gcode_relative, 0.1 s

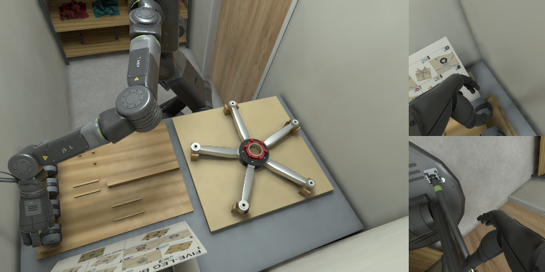R -42 -210 488, -65 53 -54, 3 -69 -72, 96, tips 15 -12 123, 21 106 124, 4 106 125, -12 107 122, -28 104 102. L 307 778 967, 23 6 -97, 26 -97 0, 57, tips 15 -12 124, 23 -84 126, 6 -83 125, -10 -41 66, -21 -39 60. Base. Camera -81 978 1776, -12 -53 -84, -99 6 11

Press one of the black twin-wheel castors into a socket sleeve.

T2 G91 G1 X0.5 Y0.1 Z-1.2 A0.0 B0.0 C0.0 S53.8
T2 M100 (thumb) 0.0 8.6 0.0
T2 M100 (index) 0.0 1.0 0.0
T2 M100 (middle) 0.0 -2.9 0.0
T2 M100 (ring) 0.1 0.0 1.3
T2 M100 (little) 0.0 0.0 1.0
